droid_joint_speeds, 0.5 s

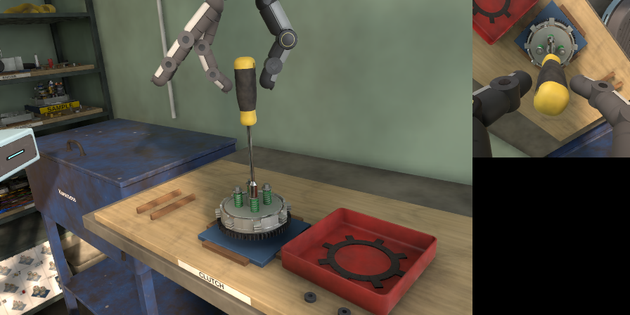R joints -14 21 -21 97 8 64 166, 702 -27 308, 0 0 -100, -100 -9 0, 41, tips 0 -33 176, 30 124 157, 0 31 178, -30 124 157. Torso joints 498. Camera 723 -590 371, -7 94 -32, 100 5 -7

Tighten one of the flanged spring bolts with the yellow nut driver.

[0.16, -0.02, 0.20, 0.00, -0.08, -0.01, -1.05, 0.73, 0.000, 0.000, 0.000, 0.000, 0.000, 0.000, 0.000, 0.000, 0.000, 0.000, 0.000, 0.000, 0.000]
